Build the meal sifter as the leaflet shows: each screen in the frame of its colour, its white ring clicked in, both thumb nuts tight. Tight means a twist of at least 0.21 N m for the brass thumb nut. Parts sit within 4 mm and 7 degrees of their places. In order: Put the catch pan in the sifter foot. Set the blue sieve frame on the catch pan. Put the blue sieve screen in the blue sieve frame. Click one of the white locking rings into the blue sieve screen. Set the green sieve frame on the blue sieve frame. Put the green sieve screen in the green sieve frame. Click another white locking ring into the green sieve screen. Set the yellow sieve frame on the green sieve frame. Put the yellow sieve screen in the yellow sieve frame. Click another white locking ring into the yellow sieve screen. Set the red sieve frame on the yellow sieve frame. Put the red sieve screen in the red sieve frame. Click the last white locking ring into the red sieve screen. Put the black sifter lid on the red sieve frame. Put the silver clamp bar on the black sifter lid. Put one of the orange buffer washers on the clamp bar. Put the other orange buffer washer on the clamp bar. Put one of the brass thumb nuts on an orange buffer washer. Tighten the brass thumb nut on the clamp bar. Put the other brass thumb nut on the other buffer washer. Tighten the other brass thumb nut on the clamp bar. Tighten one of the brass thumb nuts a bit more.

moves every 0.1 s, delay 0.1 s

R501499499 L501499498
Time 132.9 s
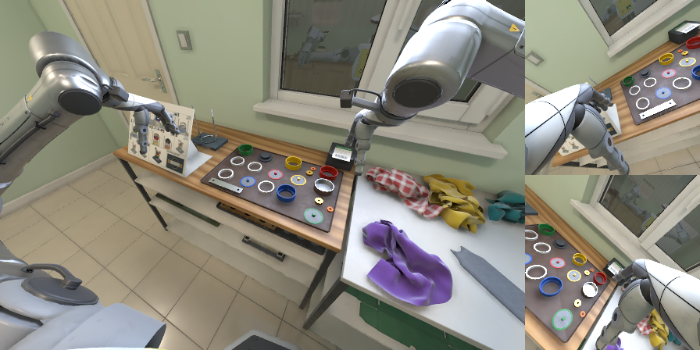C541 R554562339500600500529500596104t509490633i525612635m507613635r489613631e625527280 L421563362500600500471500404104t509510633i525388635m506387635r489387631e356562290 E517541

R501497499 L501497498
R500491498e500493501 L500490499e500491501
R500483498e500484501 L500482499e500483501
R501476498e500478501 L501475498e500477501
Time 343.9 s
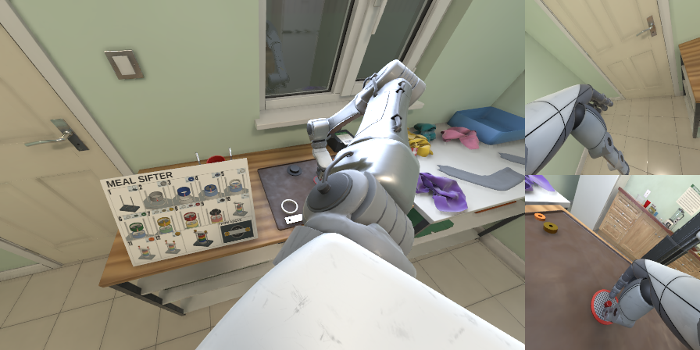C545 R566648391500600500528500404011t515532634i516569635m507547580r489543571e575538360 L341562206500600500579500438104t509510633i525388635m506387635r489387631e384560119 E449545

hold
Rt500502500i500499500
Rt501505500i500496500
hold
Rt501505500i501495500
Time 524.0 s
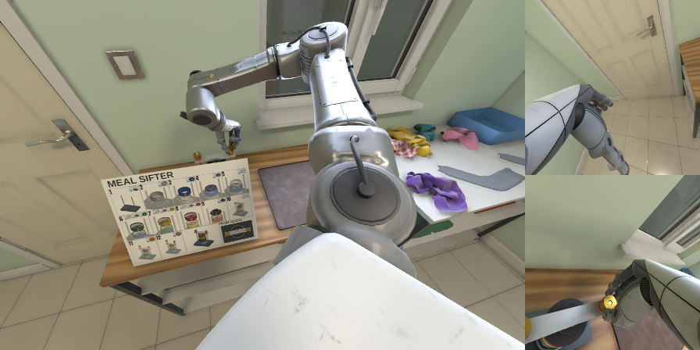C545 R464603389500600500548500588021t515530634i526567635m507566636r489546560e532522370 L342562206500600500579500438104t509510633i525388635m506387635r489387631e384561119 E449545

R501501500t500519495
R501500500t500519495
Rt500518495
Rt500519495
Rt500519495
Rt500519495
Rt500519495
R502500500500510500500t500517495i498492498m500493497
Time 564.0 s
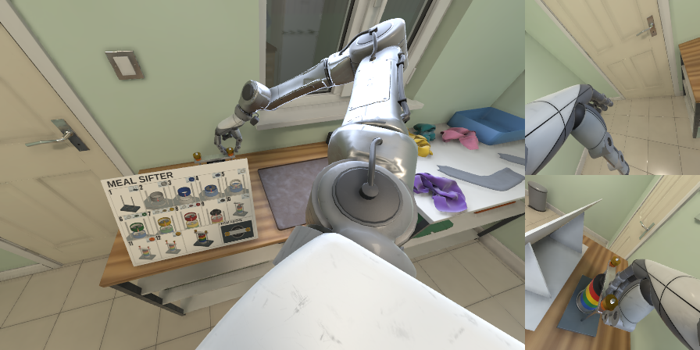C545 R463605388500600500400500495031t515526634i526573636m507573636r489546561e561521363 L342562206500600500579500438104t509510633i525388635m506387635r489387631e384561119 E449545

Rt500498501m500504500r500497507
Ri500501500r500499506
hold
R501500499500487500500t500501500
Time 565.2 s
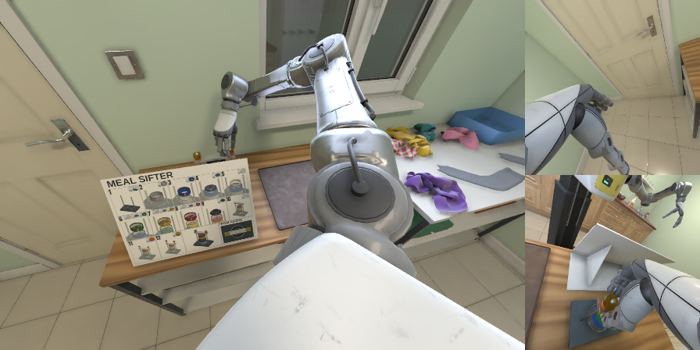C545 R463605388498600500475500403040t514523634i525579635m507579635r489543571e538528371 L342562206500600500579500438104t509510633i525388635m506387635r489387631e384561119 E449545

R500499499501448498500
R500498499501448499500
R500498500501448499500e462494497
R500499500501448498500
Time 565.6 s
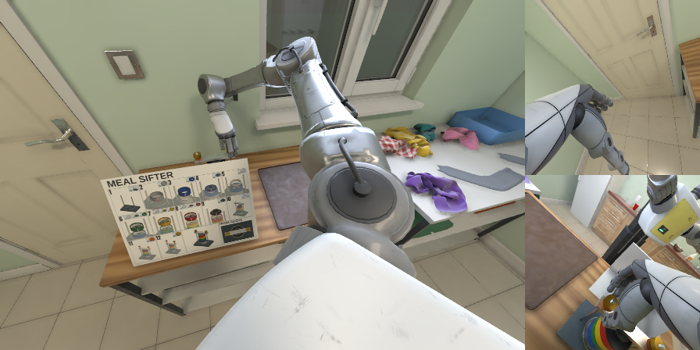C545 R463605388498600499549500413040t514523634i525579635m507579635r489543571e521529372 L342562205500600500579500438104t509510633i525388635m506387635r489387631e384561119 E449545

R501499499501448498500
R501498500501447499500
R501498500501448499500e490482494
R501498500501461499500
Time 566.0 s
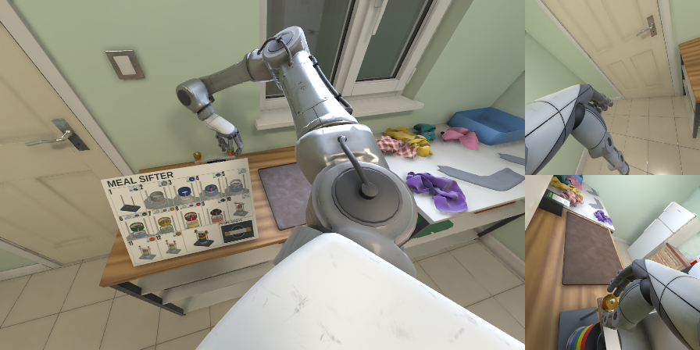C545 R464605388499600499596501471040t514523634i525579635m507579635r489543571e513525370 L342562205500600500579500438104t509510633i525388635m506387635r489387631e384561119 E449545

R500498500501481499500
hold
hold
hold
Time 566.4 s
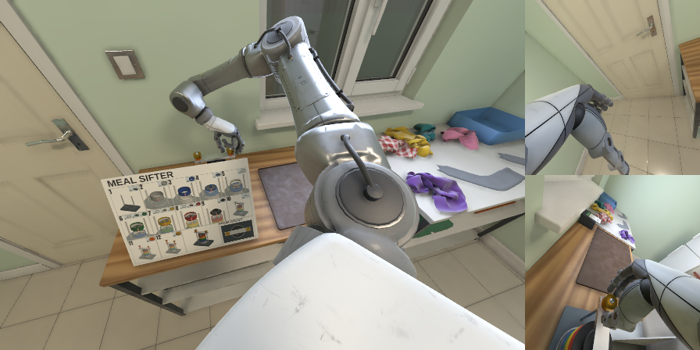C545 R463605388500600499600500496040t514523634i525579635m507579635r489543571e512520369 L342562205500600500579500438104t509510633i525388635m506387635r489387631e384561119 E449545

hold
Rt500501500
Rt501504500i500497500m500496500
Rt501506500i500495500m500495500
Rm500495500
Rt501505500i500495500m500495500
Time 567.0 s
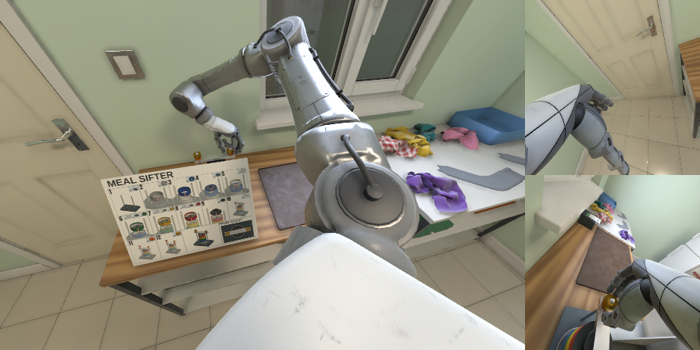C545 R463605388500600499600500496034t514526634i525576635m507576635r489543571e512520369 L342562205500600500579500438104t509510633i525388635m506387635r489387631e384561119 E449545

Rt501504500i500495500m500495500
Rt500501500i500495500m500495500
Rt500499500i500495500m500495500
Ri500495500m500499500
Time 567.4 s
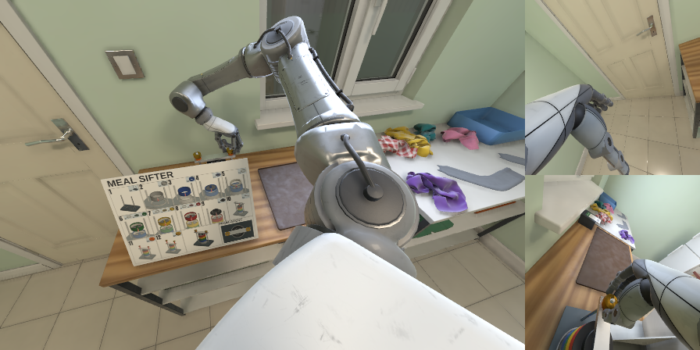C545 R463605388500600499600500496025t515529635i526571635m507570636r489543571e512520369 L342562205500600500579500438104t509510633i525388635m506387635r489387631e384561119 E449545

Rt501509498i500497499m500496498
Rt503524493i499492497m499491496r500501498
Rt504533488i498488495m499486494r500500497
Rt503526491i498490496m499489495r500500497
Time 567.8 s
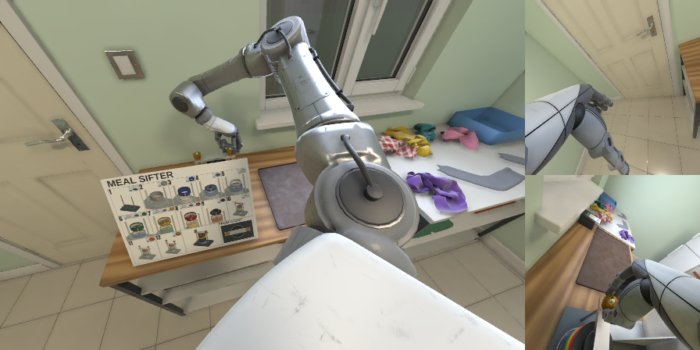C545 R463605388500600499600500496022t515530634i526568635m507569635r489543571e511520369 L342562205500600500579500438104t509510633i525388635m506387635r489387631e384561119 E449545

R502499500500507501500t502525491i498488496m500488495r500500497
R502499500500519501500t502525492r500500497
R502499500500526500500t503528490i498486496m500486494r500500497
R502499499500528500500t503532487i497486495m499484493r500501497
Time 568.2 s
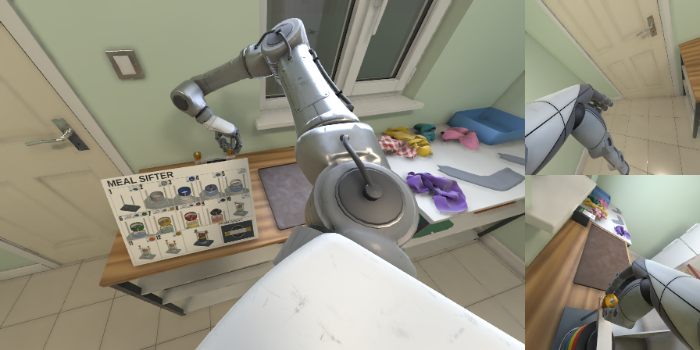C545 R463605388500600499599500484021t515531634i526568635m507569635r489543566e512522370 L342562205500600500579500438104t509510633i525388635m506387635r489387631e384561119 E449545

R501499499500521500500t504534486i497486495m498482492r500501497
R501499499500510500500t504535486r500501497
Rt504534486r500501497
Rt504534486
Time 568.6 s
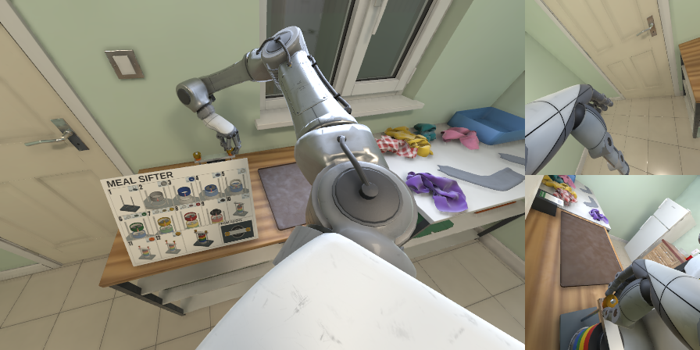C545 R463605388500600500590500457020t516532634i526566635m506569635r489544563e512525370 L342562205500600500579500438104t509510633i525388635m506387635r489387631e384561119 E449545

Rt504534486r500501499
Rt503534486r500502499
Rt503534486
R501499498500508500500t503534486
R501499498500519500500t503534486
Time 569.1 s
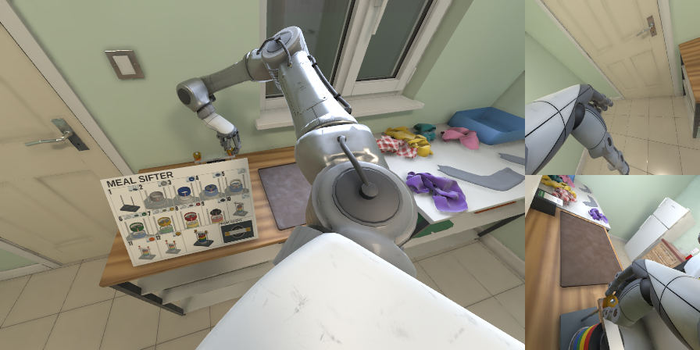C545 R464605388500600500590500456020t516532634i526566635m506569635r489547560e512525370 L342562205500600500579500438104t509510633i525388635m506387635r489387631e384561119 E449545

R501499498500526500500t503534486
R501499498500529501500t503534486
R501499499500522501500t503534486
R501499499500511500500t503534486
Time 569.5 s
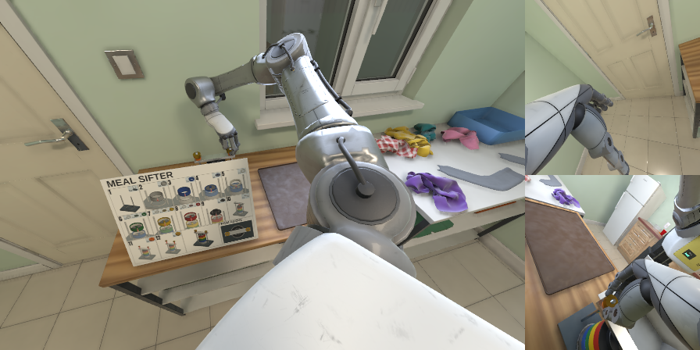C545 R464605388500600500568500426020t515532634i526566635m506569635r489547560e515528371 L342562205500600500579500438104t509510633i525388635m506387635r489387631e384561119 E449545

Rt503534486
Rt503534486
Rt503534486
Rt503534486
Rt502534486
R500499498500508501500t502534486e500499500
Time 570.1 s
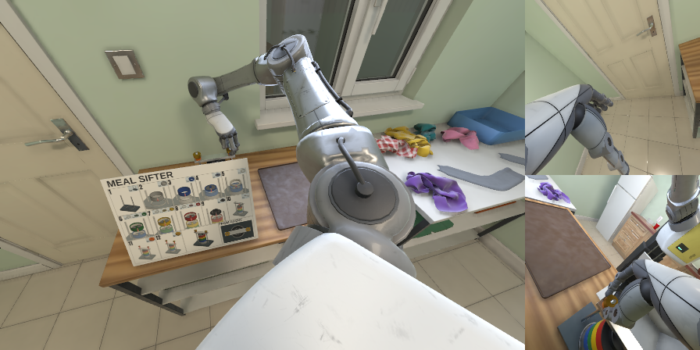C545 R464605388500600500564500423019t516532634i526566635m506569635r489547560e516528371 L342562205500600500579500438104t509510633i525388635m506387635r489387631e384561119 E449545

R501499499500519501500t502534486
R501499499500526500500t502534486
R501499499500529500500t502534486
R501499499500522500500t502534486
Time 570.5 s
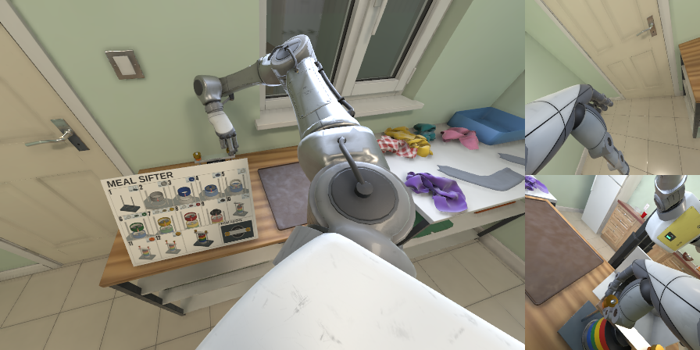C545 R464605388500600500546500411019t516532634i526566635m506569635r489547560e519529372 L342562205500600500579500438104t509510633i525388635m506387635r489387631e384561119 E449545

Rt502534486
Rt502534486
R500499499500501501500t502534486
Rt502534486
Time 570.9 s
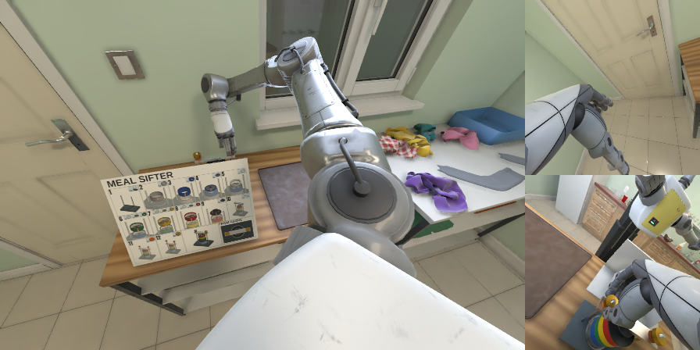C545 R464605388500600500528500404019t516532634i525566635m506569635r489547560e522530372 L342562205500600500579500438104t509510633i525388635m506387635r489387631e384561119 E449545

Rt501534486
Rt501534486
R500499499500507500500t501534486
R500499499500518500500t501534486
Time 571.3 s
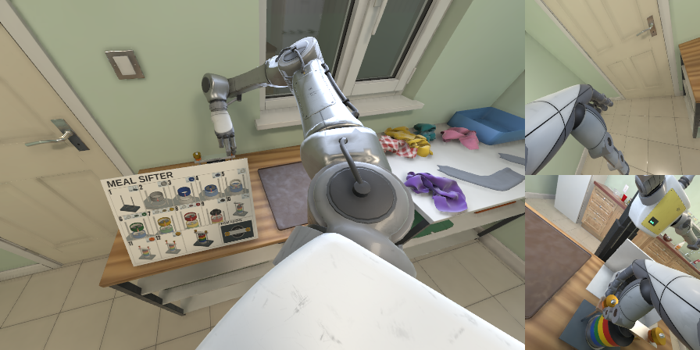C545 R464605388499600500527500404019t516532634i525566635m506569635r489547560e522530372 L342562205500600500579500438104t509510633i525388635m506387635r489387631e384561119 E449545

R501499500501526500500t501534486
R501499500501529500500t501534486
R501499500500522501500t501533486
R501499500500511501500t501533486
